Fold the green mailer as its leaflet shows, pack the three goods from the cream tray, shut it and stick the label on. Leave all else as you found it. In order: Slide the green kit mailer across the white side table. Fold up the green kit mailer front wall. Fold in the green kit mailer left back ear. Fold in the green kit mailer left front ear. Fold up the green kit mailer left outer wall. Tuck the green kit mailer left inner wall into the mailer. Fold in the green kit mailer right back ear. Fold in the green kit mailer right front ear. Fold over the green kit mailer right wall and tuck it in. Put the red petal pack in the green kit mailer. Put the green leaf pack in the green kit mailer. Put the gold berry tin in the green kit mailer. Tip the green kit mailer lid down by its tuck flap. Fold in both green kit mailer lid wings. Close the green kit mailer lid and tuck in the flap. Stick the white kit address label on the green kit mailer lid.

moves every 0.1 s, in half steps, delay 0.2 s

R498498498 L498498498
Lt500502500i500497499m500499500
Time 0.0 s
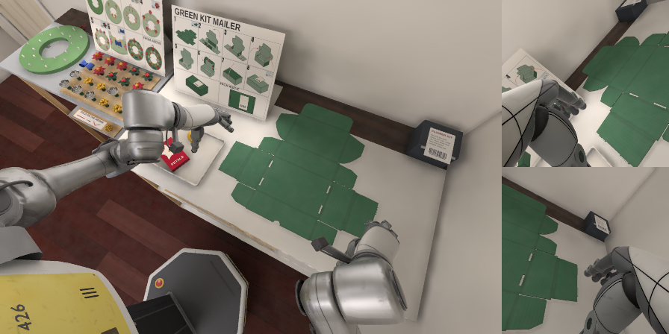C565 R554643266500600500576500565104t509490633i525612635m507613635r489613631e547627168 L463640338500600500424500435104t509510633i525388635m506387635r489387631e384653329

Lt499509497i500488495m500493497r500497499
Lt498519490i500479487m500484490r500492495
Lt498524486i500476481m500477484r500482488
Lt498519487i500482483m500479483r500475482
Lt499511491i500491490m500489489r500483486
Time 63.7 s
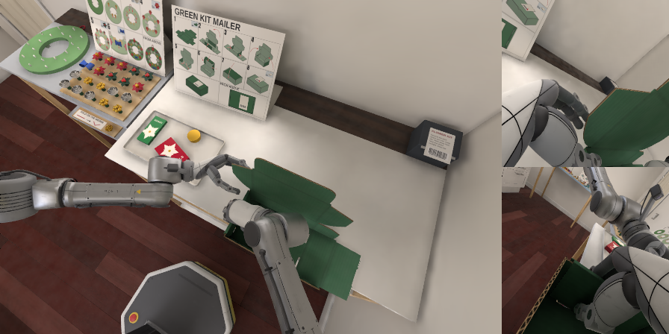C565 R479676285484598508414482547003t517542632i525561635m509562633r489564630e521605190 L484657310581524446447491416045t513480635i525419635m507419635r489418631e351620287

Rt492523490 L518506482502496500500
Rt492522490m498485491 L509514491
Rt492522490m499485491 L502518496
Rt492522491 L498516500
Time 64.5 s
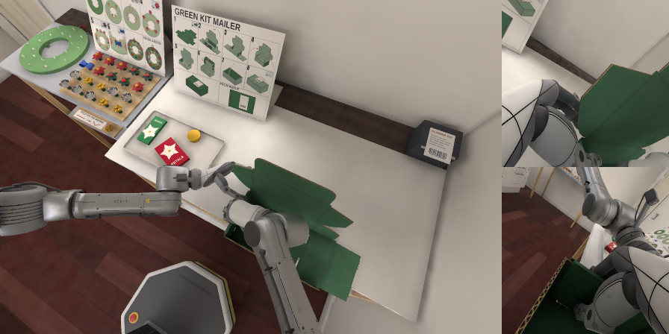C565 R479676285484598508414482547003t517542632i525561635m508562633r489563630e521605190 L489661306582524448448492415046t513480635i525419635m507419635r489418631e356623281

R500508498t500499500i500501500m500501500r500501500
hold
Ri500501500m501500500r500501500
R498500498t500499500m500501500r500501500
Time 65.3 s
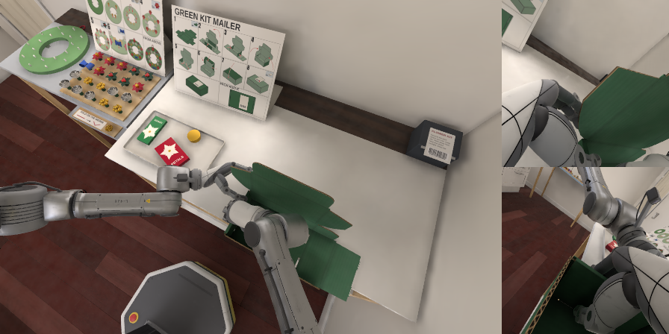C565 R479677285484598508414482548010t517538632i526564635m508565634r489566630e521605189 L489661306582524448448491415045t514480634i525419635m507419635r489418631e357623281

Rt499497501
R498498502r500501500
Rt499497502
hold
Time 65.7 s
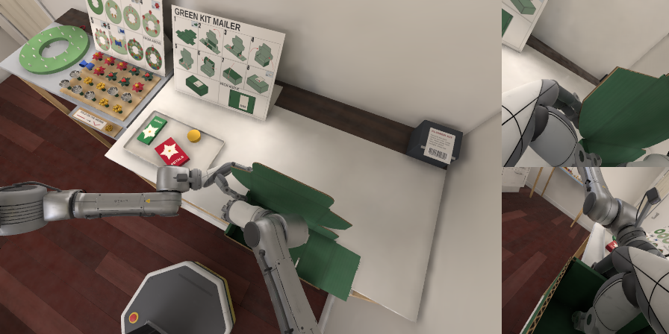C565 R479677285484598508414482548024t515531633i525571635m507571635r489571631e521605189 L489661306582524448448491415045t514480634i525419635m507419635r489418631e357623281

hold
hold
Rt499497500m500501500 L497496506m500499500r500499500
Rt499493500i500504501m500505501r500504500 L490484517502500502500t500502500i500498500m500498500r500498500
Rt498488500i500507501m500507501r500507500 L459482532509500513500
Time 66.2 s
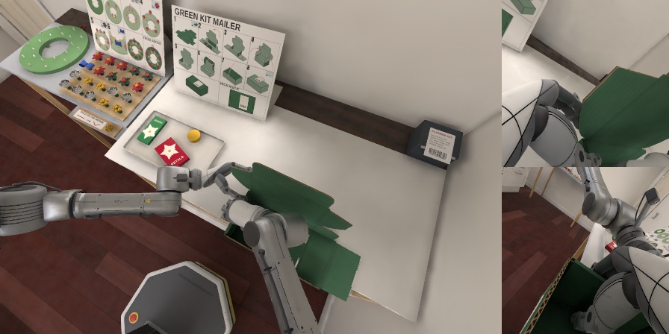C565 R479676285484598508414482548025t515531635i525571635m507571635r489572631e521605190 L489661306582524448448491415045t514480634i525419635m507419635r489418631e357623281

Rt498487499i500506500 L425486541514500525500t500502500
Rt498487500m500503500 L409488538519500532500e419464556
R496494496t498489500 L414486522521502536500
R497458494 L430482484526508542500
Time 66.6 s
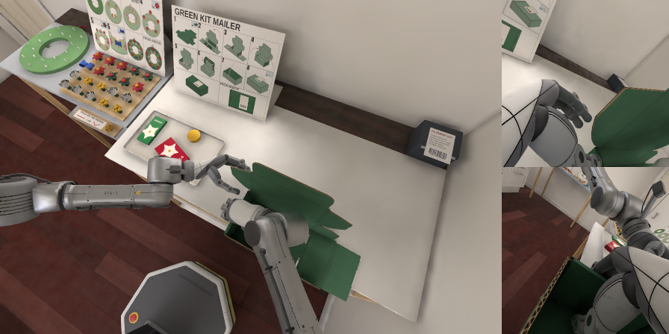C565 R479676286484598508414482548036t515526634i525577636m507578636r489578631e521605190 L481659313579535450450491414048t513481634i525417635m507417635r489416631e348620287

R499420494t500497500i500503500m500503500r500503500 L447480445532514547500
R505408489500506500500i500506500m500506500r500506500 L455476424535516549500
R513418485498514502500t500498500i500509500m500509500r500508500 L462474419534518547500t500501500i500499500m500499500r500499500
R534444473495528507500m500506500r500506500 L483468425534526537500t499505500i500495500m500495500r500495500
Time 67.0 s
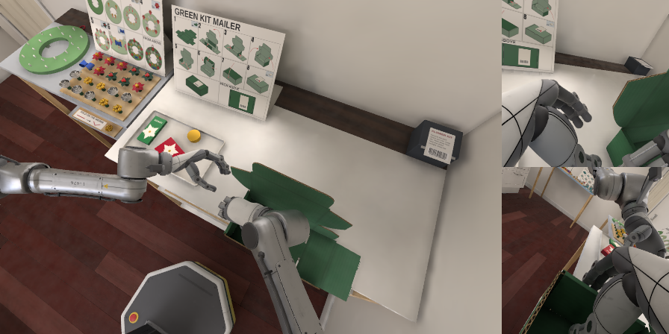C565 R479668285484598508414482548048t513515634i525579635m507579636r489580631e524602188 L465657311562566457449493414049t513482634i525417635m507417635r489416631e334612297

R553470465491540509500t500499500 L508462431533538527500t499508500i500492500m500492500r500492500e552442560
R563484460491546509500 L532456437528550518500e568432564
R566486458491548509500 L549454441525556512500e580426559
R564484458491550509500 L557460447525558508500e589424552
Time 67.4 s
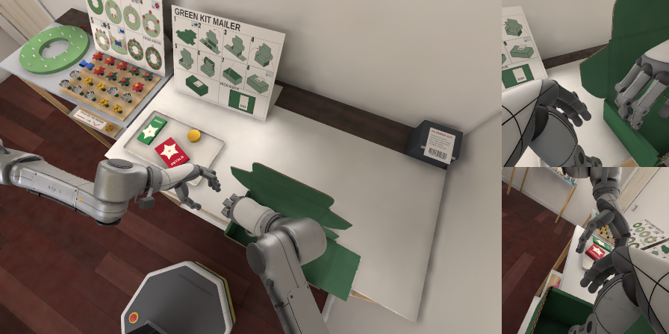C565 R486655280483598508425482564058t513514634i525588635m507587636r489588631e529596177 L460652296535589470436499423058t513486634i525412635m507412635r489411631e338603306

R562482458491550509500 L560470454525560508500e594424544
R562484458491548509500 L563486464525560508500e599424533
R562484458491548509500 L566498472523558506500e604420523
R560484458491548509500e482496437 L568510478523558506500
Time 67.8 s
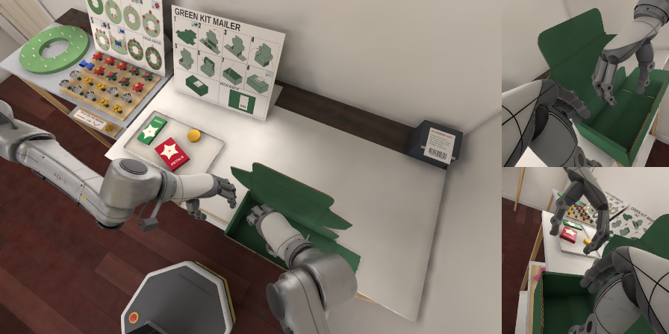C565 R502651270478597508459483590058t513514634i525588635m507587636r489588631e530591156 L472644285515596478408506462065t512490634i525409635m507409635r489408631e361584318

R560484458491548507500 L569518482523556506500
R562484458491548507500 L563524484522552504500
R560484458491548507500 L555534489518544504500
R563488462491548507500 L542550496512530503500
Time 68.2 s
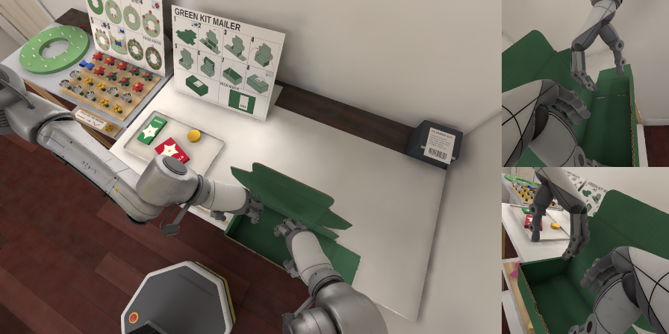C565 R514648262475596510490487599058t513514634i525588635m507587636r489588631e527590146 L485647281505599490400504498065t512490634i525409635m507409635r489408631e379572319

R567494468491544507500 L529566505506514499500
R577504481491540507500 L517578509504506498500
R584514492492536505500 L513582509
R593522502492534505500 L511580509
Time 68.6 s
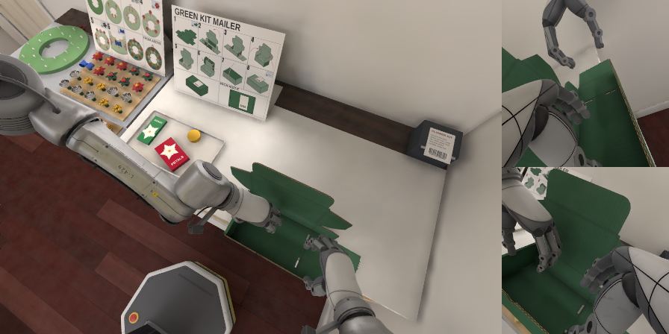C565 R528646254472595513525494597058t513514634i525588635m507587636r489588631e523589136 L495658281501600499402501522065t512490634i525409635m507408635r489408631e395568313

R597526505492532505500 L509570507
R593530510494528505500 L504550502
R582534517494524503500 L498532498
R554546537496516500500 L496514498
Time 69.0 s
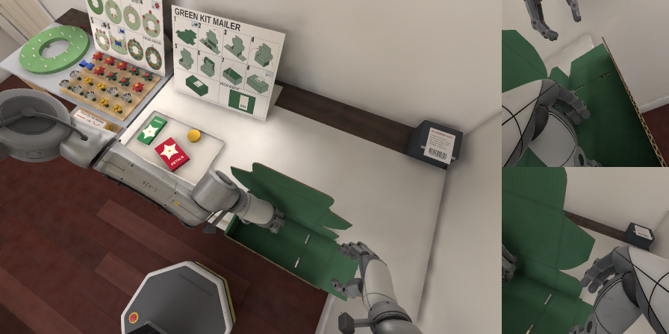C565 R548650254471594515549502587058t513514634i525588635m507587636r489588631e523592140 L498675283501600499403501523065t512490634i525409635m507408635r489408631e399578305

R527556556498508498500
R508540543 Lt500499500
R500514520
Lt500498500
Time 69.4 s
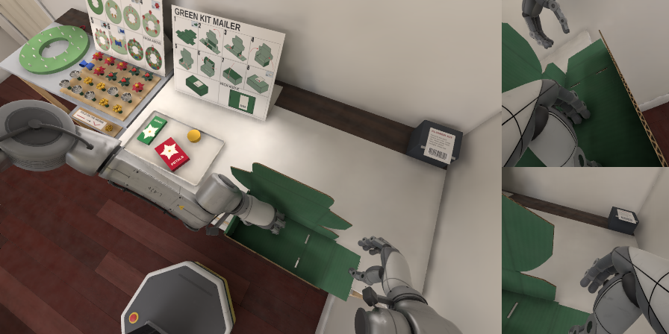C565 R561660260470594516560505580058t513514634i525588635m507587636r489588631e524598153 L498678283501600500403501523066t512491634i525409635m506408635r489408631e401580303

Li499499500
R494502503
R477524510
R458542520
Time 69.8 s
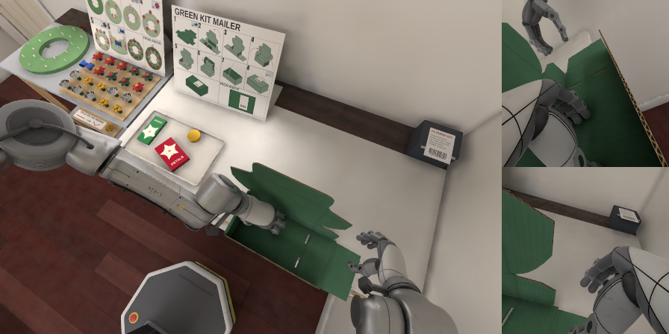C565 R562662263471594516560505580057t513514634i525588635m507587636r489588631e524599155 L498678283501600501403501523066t512491634i525409635m507408635r489408631e401580302

R446536523 Lt500497500
R444518523
R447506511 Lm500500501
R452502498
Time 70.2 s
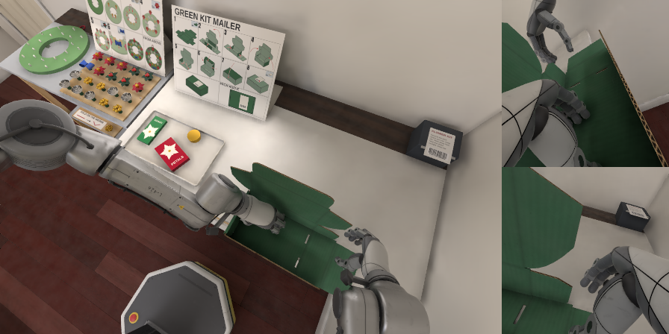C565 R554668266471594516560505580057t513514634i525588635m507587636r489588631e519605157 L498678283501600500403501523066t512491634i525408635m507408635r489408631e401580303

R456500480 Lt500497501
R457498468500498500500
R455498470i500499500 Lt501496501
R450500480
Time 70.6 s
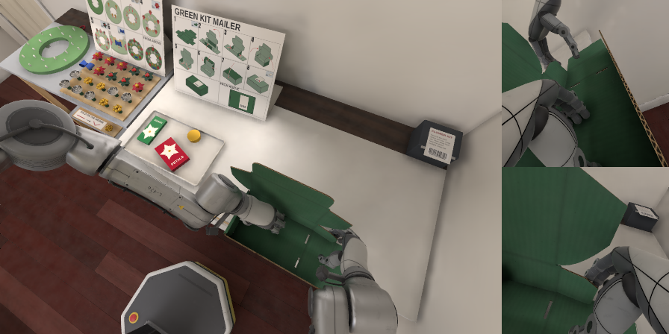C565 R544669266472595516560505580058t513514634i525588635m507588636r489588631e514609155 L498678283501600500403501523067t512491634i524408635m507408635r489408631e400580302

R448500499i501497500
R447502515 L494514501
R448502523i501497500 Lt501496500
R450502523
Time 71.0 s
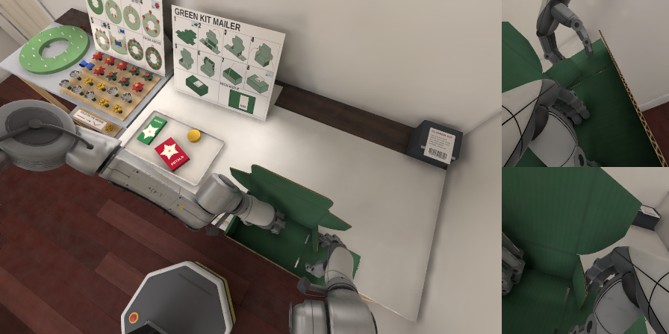C565 R534669262472595516560504580058t513514634i524589635m507588636r489588631e509612149 L498678283501600501403501523066t512491634i524408635m507408635r489408631e401580302

R454502522
R458502522 Lt501495500
R475500514i500500501
R494494505i500501501
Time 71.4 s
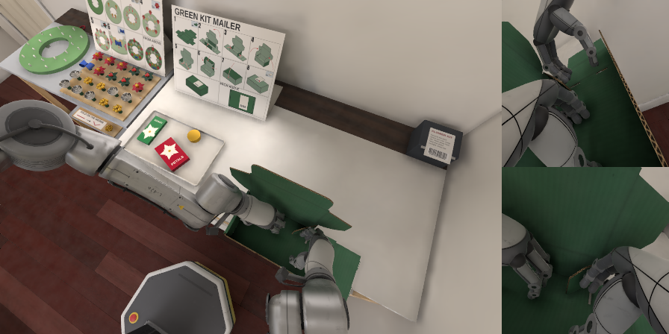C565 R524670267471595516560505580057t513514634i525586635m507588636r489588631e504617152 L498678283501600501403501523066t512491634i524408635m507408635r489408631e401580302

R510468497
R519440488i500502500 Lm499501501
R526436472500504500500
R530454453500508500500
